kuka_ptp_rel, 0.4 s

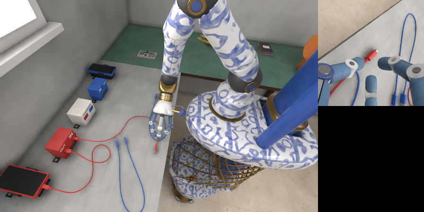R joints -19 38 -24 143 -92 -60 62, 332 162 856, 0 72 -70, 86 35 36, 24, tips 0 -20 147, 17 10 146, -17 10 147. Torso joints 537. Base. Camera 297 497 1447, 9 -64 -76, -98 -19 5

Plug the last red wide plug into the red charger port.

PTP_REL {A1 -2.10, A2 1.71, A3 2.92, A4 -1.36, A5 4.58, A6 1.36, A7 0.31}
GRIP(23.4)
